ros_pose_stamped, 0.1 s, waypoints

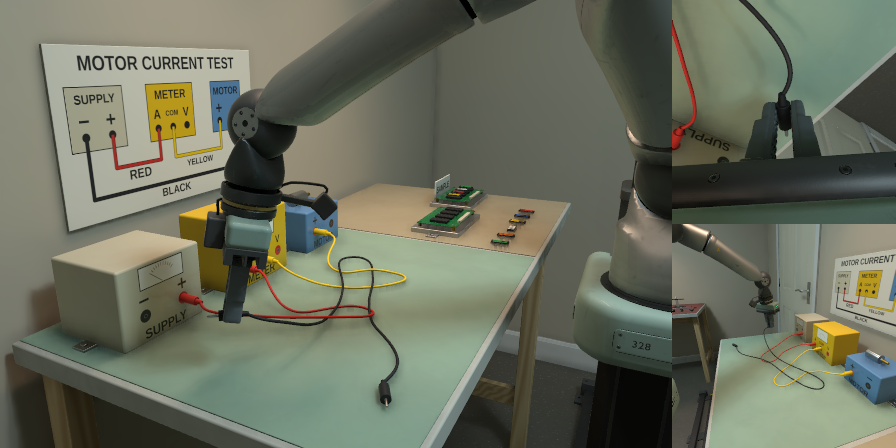R 413 -463 82, 14 -15 -98, 76 65 0, 12. Base. Camera 881 -62 363, -84 -46 -28, -48 88 -1
pose: {position: {x: 0.4131, y: -0.4629, z: 0.0825}, orientation: {x: 0.415, y: 0.904, z: -0.042, w: 0.095}}
gripper: {position: 0.0117}
base: {forward: 0.0000, left: 0.0000, turn_left: 0.000}

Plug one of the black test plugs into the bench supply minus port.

pose: {position: {x: 0.4140, y: -0.5157, z: 0.0729}, orientation: {x: 0.575, y: 0.811, z: -0.060, w: 0.086}}
gripper: {position: 0.0000}
base: {forward: -0.0007, left: 0.0000, turn_left: 0.000}
